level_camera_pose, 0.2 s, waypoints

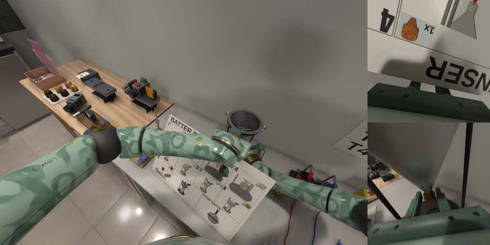R 258 600 439, -25 17 95, 97 0 25, 34. L 188 444 330, 44 65 62, -83 3 56, 28. Base. Head 0 47. Camera 1536, 0 73 68, 100 0 0
R565650360475517595597500525034 L547611333544565562417503556028 B500500500 E500500

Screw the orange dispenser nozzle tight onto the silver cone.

R565650360485518597599499516023
